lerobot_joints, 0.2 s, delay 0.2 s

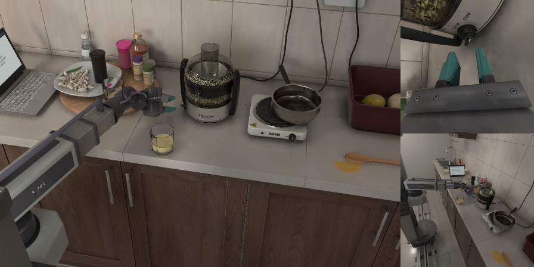R joints 18 74 74 -44 -40 -84, 681 -285 945, 60 -66 -46, -75 -25 -62, 30. Torso joints 559. Base. Camera -596 -655 1892, 76 15 -63, 20 -98 0
{"j1.pos": 17.6, "j2.pos": 73.7, "j3.pos": 73.7, "j4.pos": -44.2, "j5.pos": -39.9, "j6.pos": -84.2, "grip.pos": 32, "t1.pos": 559.3, "forward.pos": 0.0, "left.pos": 0.0, "turn_left.pos": 0.0}

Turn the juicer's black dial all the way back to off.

{"j1.pos": 20.3, "j2.pos": 80.8, "j3.pos": 80.8, "j4.pos": -36.3, "j5.pos": -38.0, "j6.pos": -91.6, "grip.pos": 32, "t1.pos": 559.3, "forward.pos": 0.0, "left.pos": 0.0, "turn_left.pos": 0.0}
